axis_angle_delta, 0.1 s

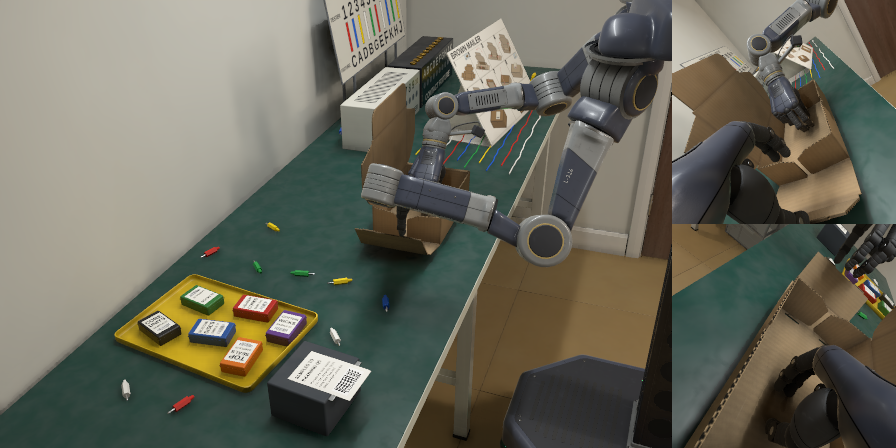R 484 0 19, 0 -8 -100, 1 100 -8, 31, tips 15 23 124, 24 69 125, 6 71 125, -10 40 66, -21 39 60. L 467 243 114, 6 -31 -95, -22 92 -32, 64, tips 15 -7 125, 24 -84 125, 6 -88 125, -10 -40 66, -21 -39 60. Base. Camera -7 1482 858, 40 -77 -50, -90 -43 -5

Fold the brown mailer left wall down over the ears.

right position: 0.0 -0.1 -0.9; rotation: -0.98 0.21 -0.06 1.1; gripper: 3.9; thumb: 0.0 -0.1 -0.1; index: 0.1 1.2 0.2; middle: 0.0 0.3 0.2; ring: 0.0 0.0 0.0; little: 0.0 0.0 0.0
left position: -0.2 4.9 -0.3; rotation: 0.79 0.18 0.59 2.5; gripper: 5.8; thumb: 0.0 -0.4 0.0; index: 0.0 0.2 0.0; middle: 0.0 0.6 0.0; ring: 0.0 0.0 0.0; little: 0.0 0.0 0.1
base: 0.0 0.0 0.0
